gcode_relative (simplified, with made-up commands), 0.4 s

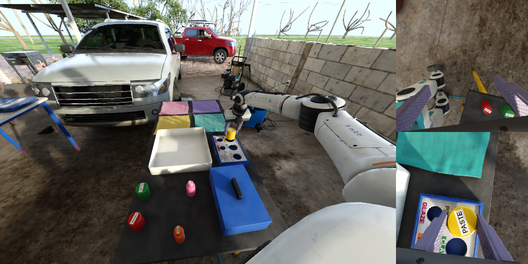R 617 -529 85, 25 -11 -96, -39 -92 0, 55. L 320 320 338, 0 0 -100, 100 0 0, 128. Base. Head -29 37. Camera 146 -42 573, 70 -38 -61, -48 -88 0

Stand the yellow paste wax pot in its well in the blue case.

T1 G91 G1 X0.3 Y-1.0 Z-3.4 A0.0 B0.0 C0.0 S48.5
